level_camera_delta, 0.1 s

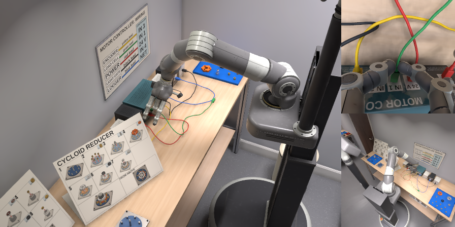R -86 1291 1435, -27 96 -10, -33 -19 -92, 1, tips 0 -16 175, 30 98 175, 0 9 175, -30 94 176. Camera 1346, -1 68 74, 100 1 0

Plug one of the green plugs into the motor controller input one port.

R498498500500499501499t500503499i500518488m500498499r500519490
